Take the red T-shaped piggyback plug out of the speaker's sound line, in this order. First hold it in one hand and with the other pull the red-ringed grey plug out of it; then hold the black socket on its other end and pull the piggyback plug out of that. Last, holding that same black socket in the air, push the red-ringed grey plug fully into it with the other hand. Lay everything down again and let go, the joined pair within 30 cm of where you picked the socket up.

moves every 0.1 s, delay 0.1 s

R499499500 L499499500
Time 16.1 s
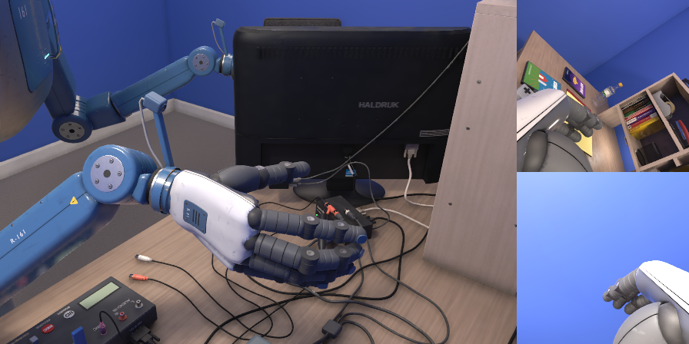C529 R521582384594511531531507405136t521484675i530648677m506649678r482650673l460647646e361634377 L527595572576504435436481425136t521515675i530352677m506351678r482350673l460353646e360635582

Ri499500500m500497500
Ri497500500m500473498r500485502l500497502
Ri494500500m501438479r501441491l502469509
Ri493500499m502425446r502417458l509424494
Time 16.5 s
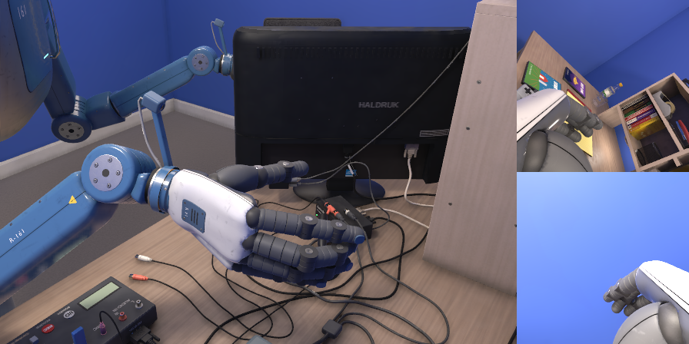C529 R520582384594511531531507405125t521485675i526649677m506614673r482623674l461636651e361634378 L527595572576504435436481425136t521515675i530352677m506351678r482350673l460353646e359635582

Rm503448440r503433425l510416454
Rm502480460r502472437l506449436
Rr501496469l501488453
Rm500499491r501500493l500501483
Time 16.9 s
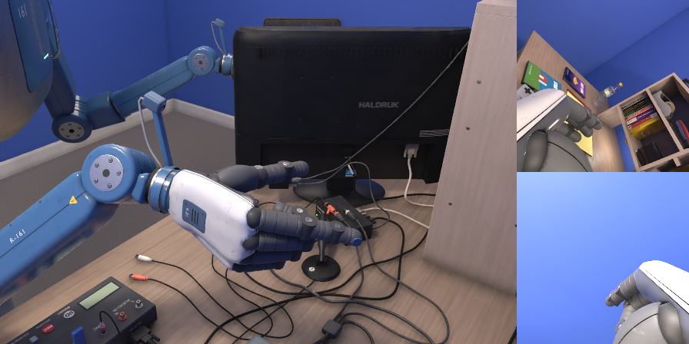C529 R520582384594511531531507405097t521484675i522643678m509562612r485557597l469554592e361634377 L527595572576504435436481425136t521515675i530352677m506351678r482350673l460353646e359635582

Rr501500497l500502494
Rr500500498l501501496 Li499500500m500502500
Rl501500497 Li497500500m500527498r500515502l500503502
Rl501500498 Li494500500m501562479r501559491l502532509
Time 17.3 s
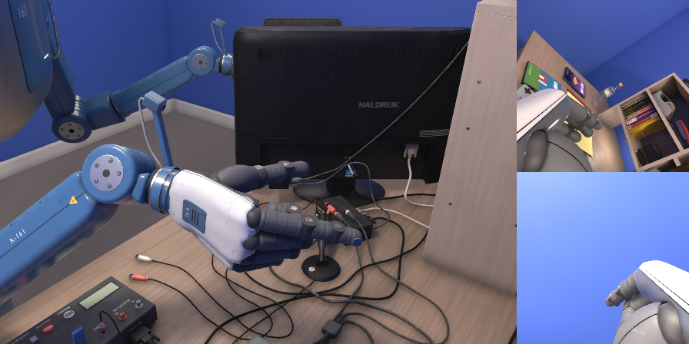C529 R520582384594511531531507405097t521484675i522643678m509562606r486557594l470555586e361634377 L527595572576504435436481425136t521515675i529352677m506360678r482354673l460354646e359635582

Li493500499m502575446r502583458l509576494
Lm503552440r503567425l510584454
Lm502521460r502529437l506550436
Lm501504485l501512453
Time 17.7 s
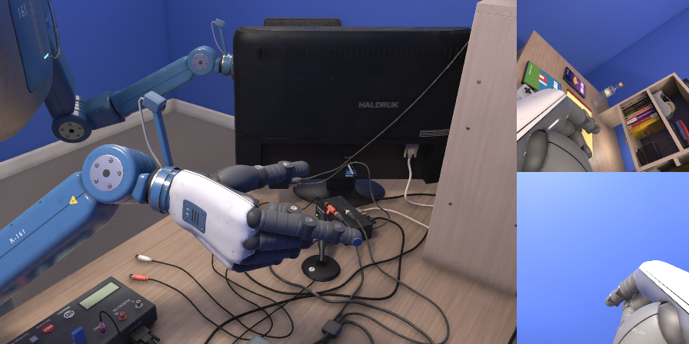C529 R520582384594511531531507405097t521484675i522643678m509562606r486557594l470555585e361634377 L527595572576504435436481425097t521516675i522357678m509437615r485443603l470447606e359635582

Lm500501491r501500493l500498480
Lr501500497l501501495
R500497499 L500496499l501500497
R500490499e503492500 L500490499e503492499
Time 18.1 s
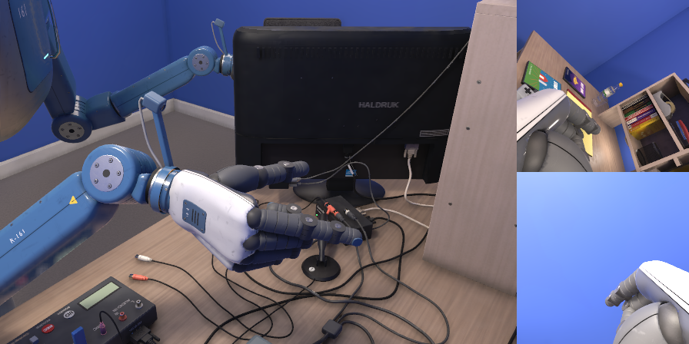C529 R521581384594511531531507405097t521484675i522643678m509562606r486557594l470555585e361634377 L527595572576504435436481425097t521516675i522357678m509438606r486443594l470446587e360635582

R500482500e502483500 L500482500e502483500
R499475500e502477500 L499475500l500499499e502477501
R498472500e505478498 L498472500e503477501
R498473500e504479499 L498474500e503478500
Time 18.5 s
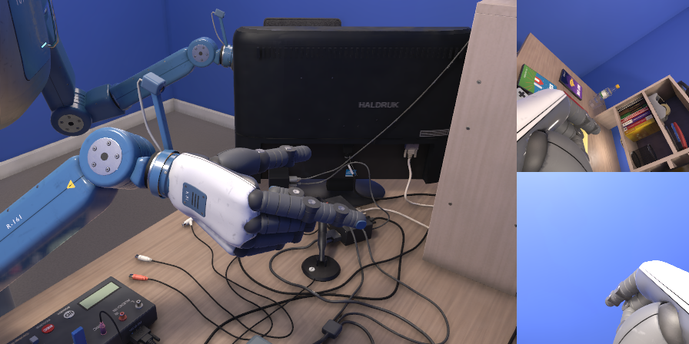C529 R521572384594511531531507405097t521484675i522643678m509562606r486557594l470555585e362626377 L527586572576504435436481425097t521516675i522357678m509438606r486443594l470445585e360627582

R499476500e503479500 L499476500e502479500
R499478500e502479500 L499478500e502479500
R499478500e502479500 L499478500e502479500
R499479500e501479501 L499479500e501479500
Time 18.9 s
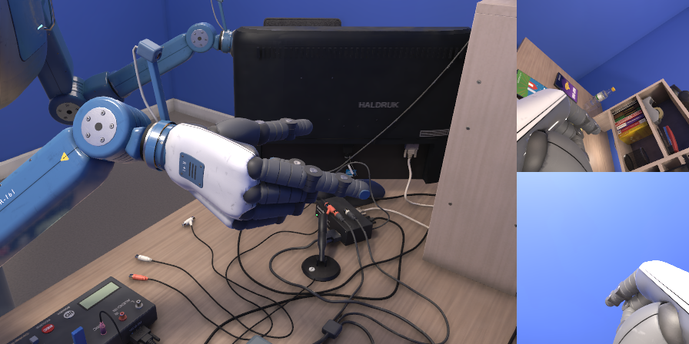C529 R521563384594511531531507405097t521484675i522643678m509562606r486557594l470555585e362617377 L527576572576504435436481425097t521516675i522357678m509438606r486443594l470445585e360618582

R499480500e500479502 L499480500e501478500
R499484500e497479503 L499484500e499478500
R499491500e498487502 L499491500e499486500
hold
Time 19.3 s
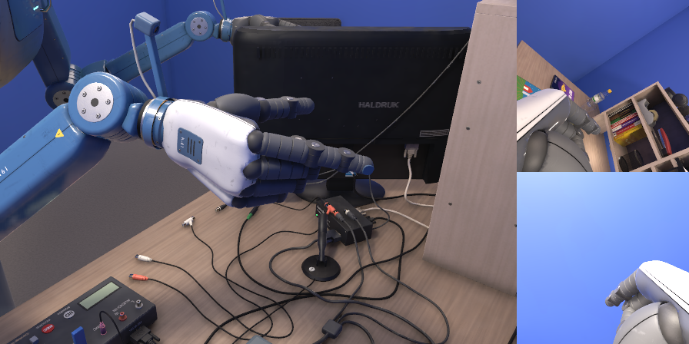C529 R521556384594511531531507405097t521484675i522643678m509562606r486557594l470555585e361609377 L527570572576504435436482425097t521516675i522357678m509438606r486443594l470445585e360610582

hold
R499498500
hold
Rt500501500i500501500 L498498500t500499500i500499500
R500501503499499500500t500504501i500497500 L497499499501499500500t500496501i500503500
